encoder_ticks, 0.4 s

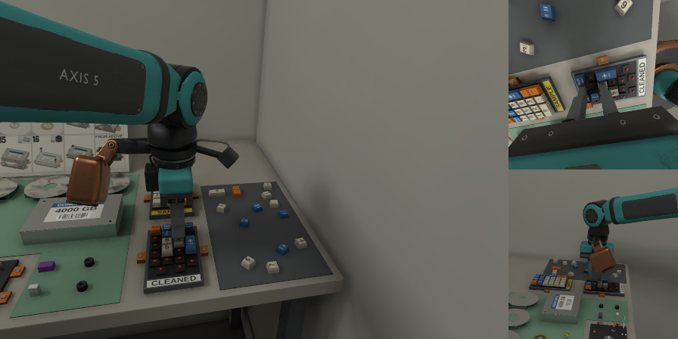R joints -19 -7 114 0 73 -122, 549 163 42, 0 -1 -100, -64 -77 0, 25. Camera 255 -191 379, 74 51 -45, 60 -80 7
1836,1971,3342,2044,2879,663,25

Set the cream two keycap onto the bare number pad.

1838,1969,3340,2048,2880,661,24
